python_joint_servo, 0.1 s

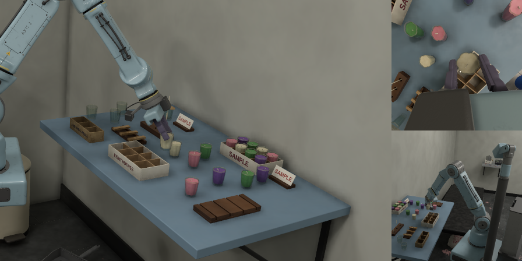R joints -21 29 -30 119 14 6 8, 586 -60 124, 50 -23 -84, -43 -90 0, 38. Torso joints 516. Base. Camera 20 -1760 806, 34 87 -35, 94 -32 11
arm.servo_j([-0.373, 0.501, -0.525, 2.072, 0.242, 0.098, 0.131])
arm.gripper.move(0.038)
torso.move(0.516)
base.move(0.000, 0.000, 0.000)

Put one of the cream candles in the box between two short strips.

arm.servo_j([-0.539, 0.488, -0.643, 2.156, 0.265, 0.082, 0.196])
arm.gripper.move(0.028)
